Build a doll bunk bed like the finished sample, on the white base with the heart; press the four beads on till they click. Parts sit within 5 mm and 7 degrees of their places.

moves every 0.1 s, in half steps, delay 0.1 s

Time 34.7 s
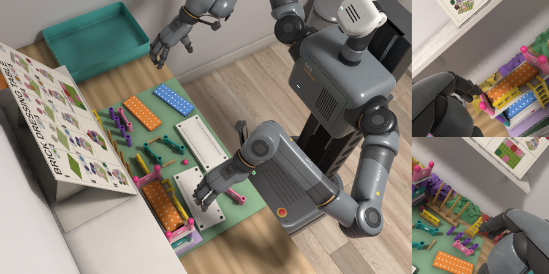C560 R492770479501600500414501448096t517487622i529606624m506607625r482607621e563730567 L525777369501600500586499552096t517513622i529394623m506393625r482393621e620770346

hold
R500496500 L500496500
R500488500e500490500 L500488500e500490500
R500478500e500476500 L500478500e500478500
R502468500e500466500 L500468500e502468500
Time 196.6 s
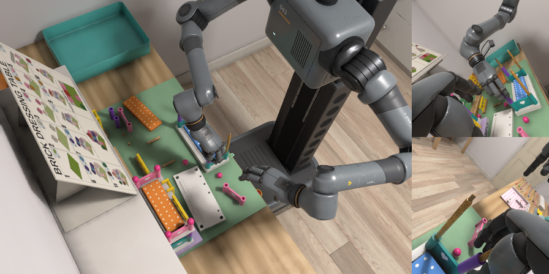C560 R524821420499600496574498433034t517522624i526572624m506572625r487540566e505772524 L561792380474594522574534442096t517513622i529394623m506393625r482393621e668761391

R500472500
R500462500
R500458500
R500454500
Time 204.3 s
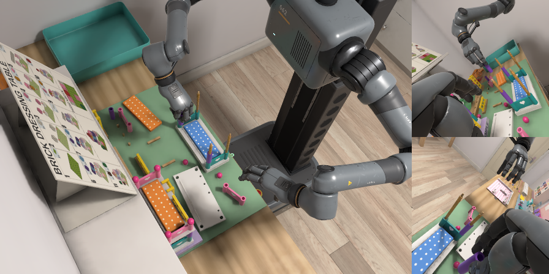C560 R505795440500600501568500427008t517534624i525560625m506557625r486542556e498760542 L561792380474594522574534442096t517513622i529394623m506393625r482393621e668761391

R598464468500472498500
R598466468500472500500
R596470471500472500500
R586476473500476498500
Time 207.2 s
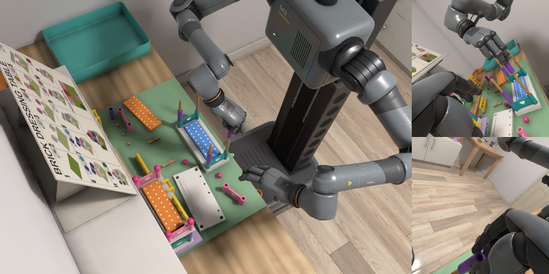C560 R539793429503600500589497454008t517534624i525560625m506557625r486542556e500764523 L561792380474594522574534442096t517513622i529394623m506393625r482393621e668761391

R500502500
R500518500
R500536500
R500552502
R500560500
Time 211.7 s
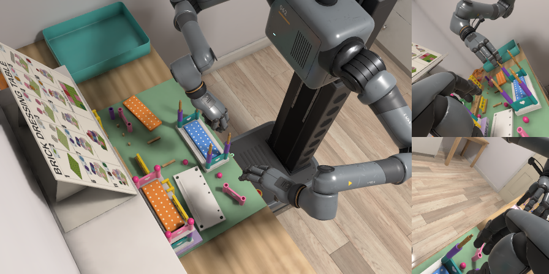C560 R520795437503600499577497437034t517522624i526572625m506572625r487540567e499764537 L561792380473594522574534442096t517513622i529394623m506393625r482393621e668761391

R402504538502526500500
R402508538502526502500
R403512538500524502500
R403516538500524502500
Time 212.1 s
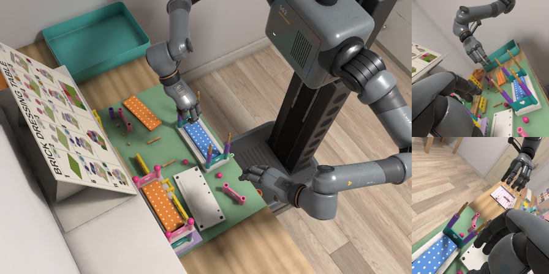C560 R501797444502600499566498425034t517522624i526572625m506572625r487540567e499761545 L561792380473594522574534442096t517513622i529394623m506393625r482393621e668761391

R402518538500526500500
R402520538500526500500
R403520538500526502500
R405524537502524502500
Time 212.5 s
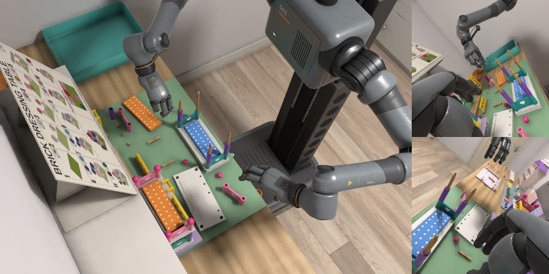C560 R480801452502600499550498414034t517522624i526572625m506572625r487540567e500760552 L561792380473594522574534442096t517513622i529394623m506393625r482393621e668761391

R405526537502524502500
R405526535500526502500
R405526535500526502500
R407528537500524502500
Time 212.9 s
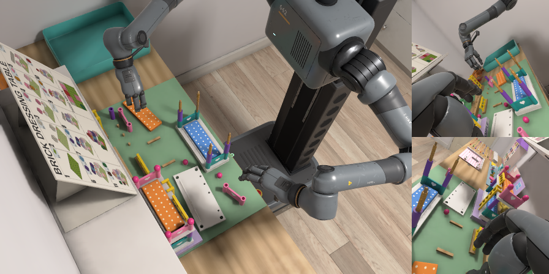C560 R457807461502600500531499405034t517522624i526572625m506572625r487540567e500759553 L561792380473594522574534442096t517513622i529394623m506393625r482393621e668761391

R407530537500524502500
R409534534500526502500
R418532531500524502500
R430530526500520502500
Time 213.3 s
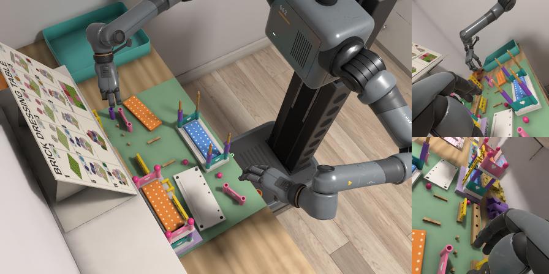C560 R440813468501600500515499401034t517522624i526572625m506572625r487540567e499759550 L561792380474594522574534442096t517513622i529394623m506393625r482393621e668761391

R447528521502514502500
R464524513502510502500
R483514507500506502500
hold
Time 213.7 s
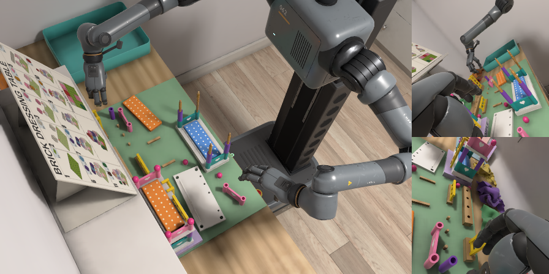C560 R429819472501600500505500400034t517522624i526572625m506572625r487540567e498759543 L561792380474594522574534442096t517513622i529394623m506393625r482393621e668761391

hold
hold
R507518496
R515538493e506510501
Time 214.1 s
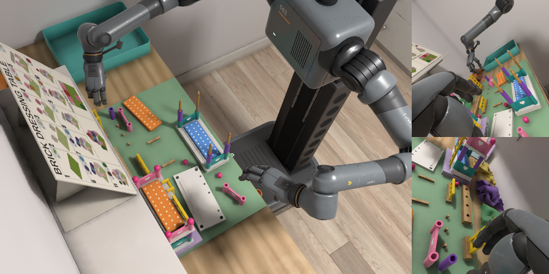C560 R430821472501600500504500400034t517522624i526572625m506572625r487540567e498760543 L561792380474594522574534442096t517513622i529394623m506393625r482393621e668761391

R523550491
R526550489
R521548492
R511540496
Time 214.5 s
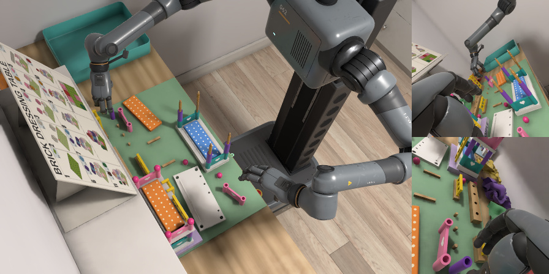C560 R434830470501600500505500400034t517522624i526572625m506572625r487540567e500763544 L561792380474594522574534442096t517513622i529394623m506393625r482393621e668761391

R504532499
R502524500
R500514502
R500504500
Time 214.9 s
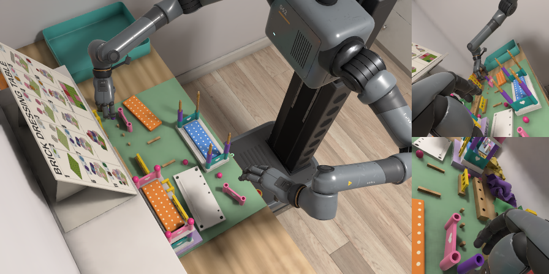C560 R435837470501600500504500400034t517522624i526572625m506572625r487540567e501766542 L561792380474594522574534442096t517513622i529394623m506393625r482393621e668761391

hold
hold
Rt500504500i500497500m500496500
Rt500506500i499494500m500494500
Rt500506500m500494500
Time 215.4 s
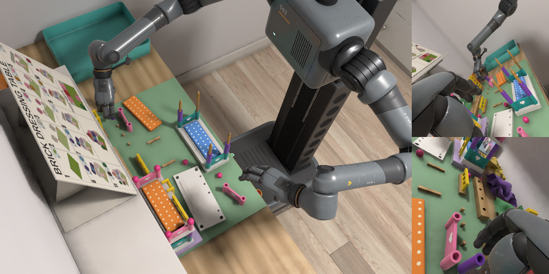C560 R435837470501600500505500400028t517525624i526569625m506569625r487540567e501766541 L561792380474594522574534442096t517513622i529394623m506393625r482393621e668761391

Rt500505500i499494500m500494500
Rt500505500i499494500m500494500
Rt500505500i499494500m500494500
Rt500505500i499494500m500494500
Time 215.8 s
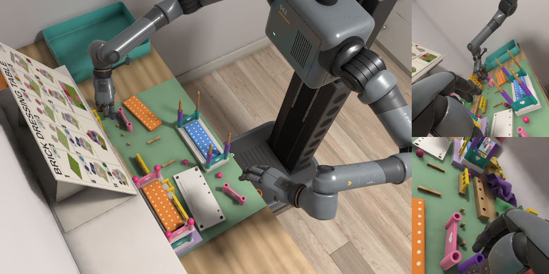C560 R435837470501600500505500400016t517530624i525563625m506563625r487540567e501766541 L561792380474594522574534442096t517513622i529394623m506393625r482393621e668761391

Rt500505500i499494500m500494500
Rt500501499m500498499
Rt500505498i500497499m500497498
Rt501510497i500497498m500496498r500500497
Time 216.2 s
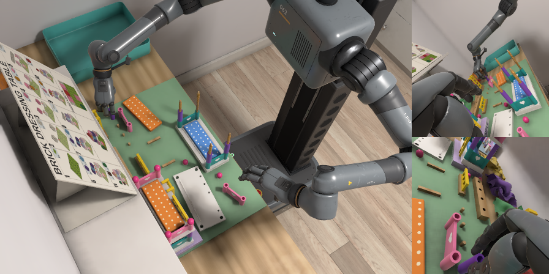C560 R435837470501600500505500400011t517531624i524558626m506559625r487540567e501766541 L561792380474594522574534442096t517513622i529394623m506393625r482393621e668761391

Rt501513497i500496498m500495498
R500498500t501512497r500500497
R500488500i500494498m500494497r500500497
R500476500r500500497
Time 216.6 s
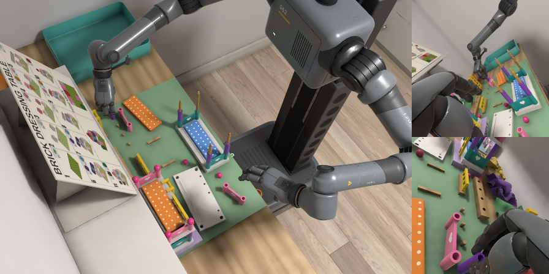C560 R435836470501600500505500400008t517534624i525559625m506559625r487540563e501766541 L561792380474594522574534442096t517513622i529394623m506393625r482393621e668761391

R502468502500498500500r500500497
R504462501500494500500
R520452500500488500500r500500497
R539442500500480500500
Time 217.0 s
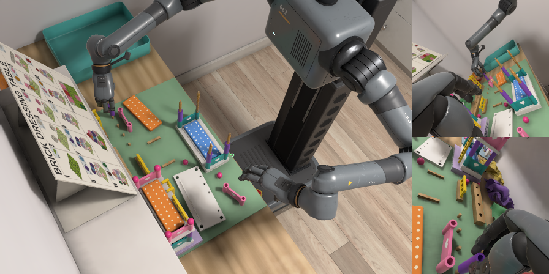C560 R437827470500600500509500400008t517534624i525559625m506558625r487540560e501763546 L561792380474594522574534442096t517513622i529394623m506393625r482393621e668761391

R560436502500472498500e501480545
R576434501500466498500m500495498r500501499
R588436501500464500500
R592440500500464500500
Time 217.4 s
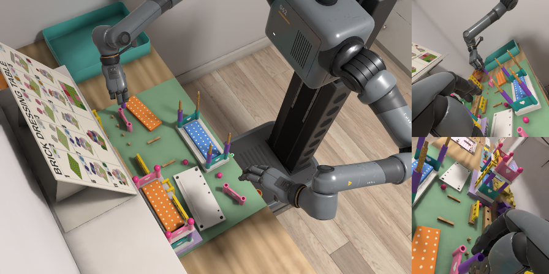C560 R452813470500600500532500405008t517534624i525559625m506558625r487541558e502759556 L561792380474594522574534442096t517513622i529394623m506393625r482393621e668761391

R594444500502464498500r500501499
R594444502502464498500
R596446501500464498500
R598448501500464498500
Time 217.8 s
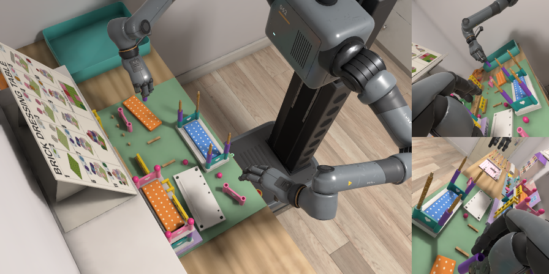C560 R472801470499600500556500417008t517534624i525559625m506558625r487542557e503756563 L561792380474594522574534442096t517513622i529394623m506393625r482393621e668761391

R600452501502464498500e499482515
R600454501502464498500e498482511
R600456501500464498500
R598458499500464498500
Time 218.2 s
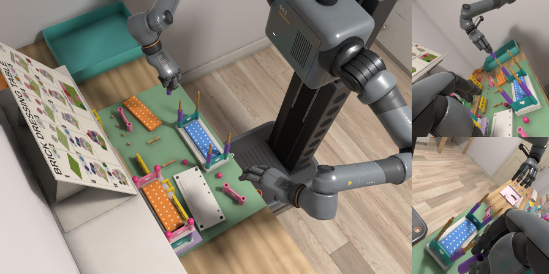C560 R491792471499600500573501432008t517534624i525559625m506558625r487542557e503753565 L561792380474594522574534442096t517513622i529394623m506393625r482393621e668761391

R590466500502468498500
R580474500502474498500
R561486500500480498500
R543496500500484498500
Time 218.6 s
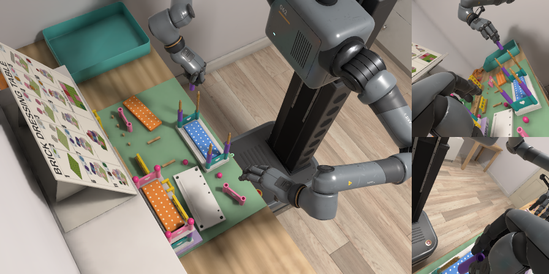C560 R510785471500600500587501451008t517534624i525559625m506558625r487542557e503753565 L561792380474594522574534442096t517513622i529394623m506393625r482393621e668761391

R522502500
R506502499500498498500
R500500500
hold
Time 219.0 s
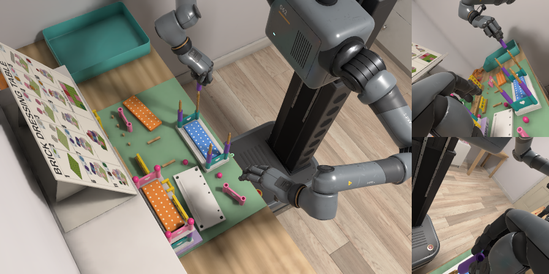C560 R513785471501600500589500454008t517534624i525559625m506558625r487542557e502753564 L561792380474594522574534442096t517513622i529394623m506393625r482393621e668761391

R500500500
R500504500
R498510502
R498512502498500500500
R498510502
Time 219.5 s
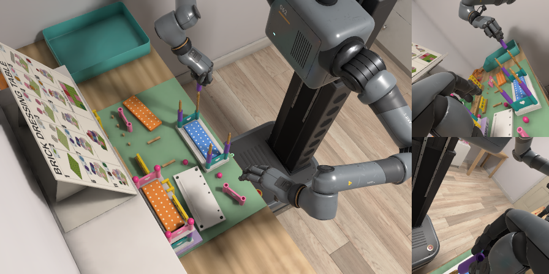C560 R513787471501600500589499454008t517534624i525559625m506558625r487542557e503754565 L561792380474594522574534442096t517513622i529394623m506393625r482393621e668761391

R498510502498500498500
R498512502
R500512502
R500510500
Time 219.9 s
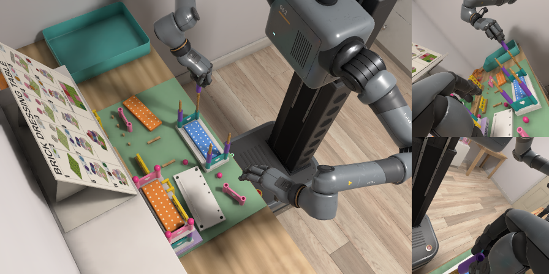C560 R513789471501600499589498454008t517534624i525559625m506558625r487542557e504755565 L561792380474594522574534442096t517513622i529394623m506393625r482393621e668761391

R500510500
R500512500
R500512500
R500510500
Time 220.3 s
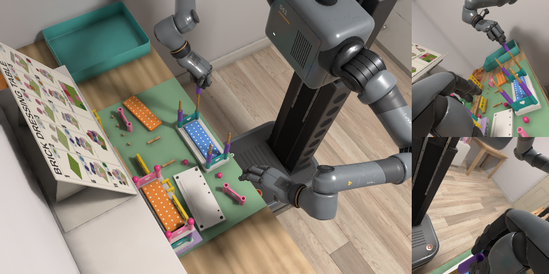C560 R513792471501600499589498454008t517534624i525559625m506558625r487542557e504756565 L561792380474594522574534442096t517513622i529394623m506393625r482393621e668761391

R500508500
R500506502
R500500500
hold
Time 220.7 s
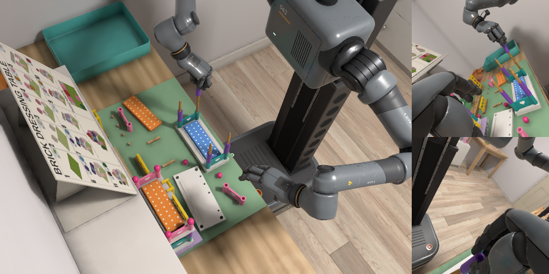C560 R513793471501600499589498454008t517534624i525559625m506558625r487542557e505756566 L561792380473594522574534442096t517513622i529394623m506393625r482393621e668761391

hold
hold
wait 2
R500492502
R500486502
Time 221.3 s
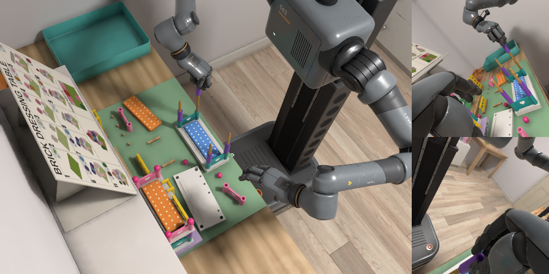C560 R513792471501600499589498454008t517534624i525559625m506558625r487542557e504756565 L561792380474594522574534442096t517513622i529394623m506393625r482393621e668761391

R500488500
hold
hold
hold
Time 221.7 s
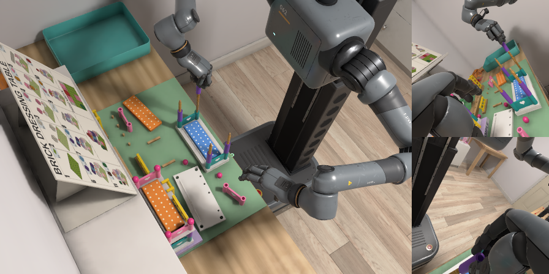C560 R513790471501600499589498454008t517534624i525559625m506558625r487542557e504755565 L561792380474594522574534442096t517513622i529394623m506393625r482393621e668761391

R500500500502500502500
R502500498504500501500
R504500497506500501500
R506500499
R505502503
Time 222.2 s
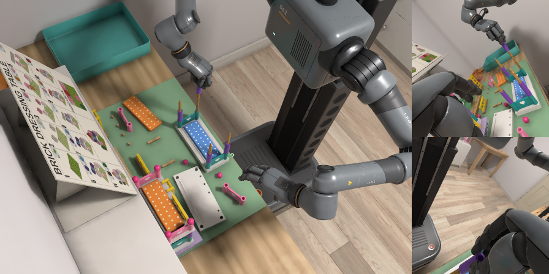C560 R513790471501600502589500454008t517534624i525559625m506558625r487542557e503755564 L561792380474594522574534442096t517513622i529394623m506393625r482393621e668761391

R499502506
R495502505
R494500499
R495500495
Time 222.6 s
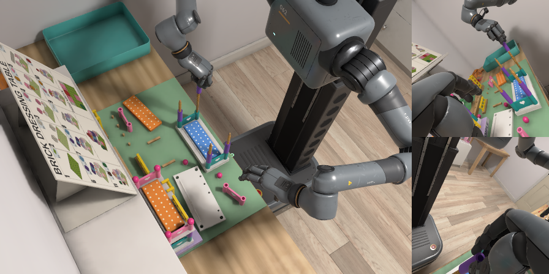C560 R513791472501600502589500454008t517534624i525559625m506558625r487542557e503755565 L561792380474594522574534442096t517513622i529394623m506393625r482393621e668761391

R498502492
R503502493
R505500497
R506500501
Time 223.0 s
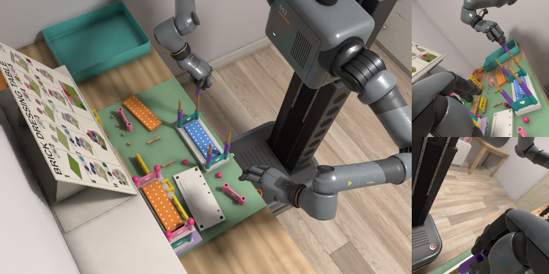C560 R513791470501600502589500454008t517534624i525559625m506558625r487542557e503756563 L561792380474594522574534442096t517513622i529394623m506393625r482393621e668761391

R503502504
R499504504
R498508502
R498510502
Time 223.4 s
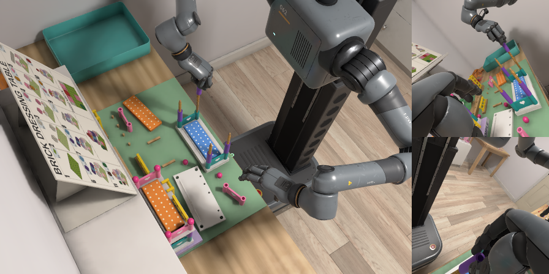C560 R513791471501600502589500454008t517534624i525559625m506558625r487542557e503756564 L561792380474594522574534442096t517513622i529394623m506393625r482393621e668761391

R500508502
R500504500
hold
hold
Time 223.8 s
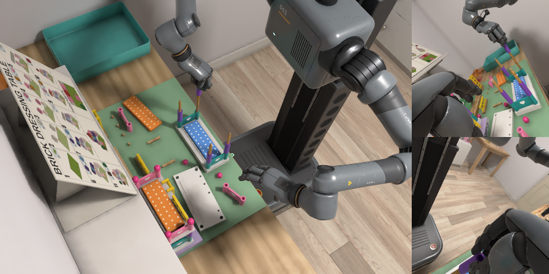C560 R513793471501600502589500454008t517534624i525559625m506558625r487542557e504756564 L561792380474594522574534442096t517513622i529394623m506393625r482393621e668761391

hold
R500518500
R500538502
R500552502
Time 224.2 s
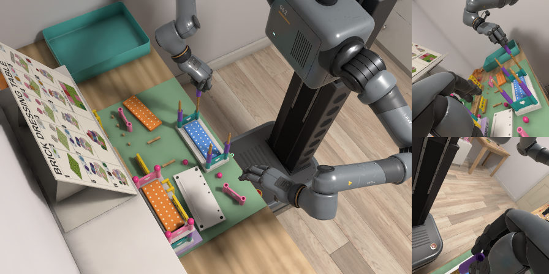C560 R513797471501600502589500454008t517534624i525559625m506558625r487542557e504758564 L561792380474594522574534442096t517513622i529394623m506393625r482393621e668761391

R500560500
R500564500
R500566500
R500562500
